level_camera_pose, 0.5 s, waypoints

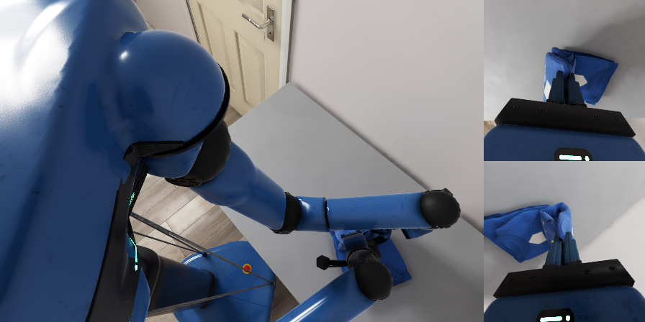R 229 807 136, 13 87 48, -31 -43 85, 8. L 351 804 185, 2 99 13, 35 11 -93, 10. Base. Camera 985, -8 90 44, 100 9 0
R557702284513587548469457585008 L588701296502599513535511407010 B500500500

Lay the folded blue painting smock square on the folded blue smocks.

R565715261502560580479422559006 L596714273489586550530551419005
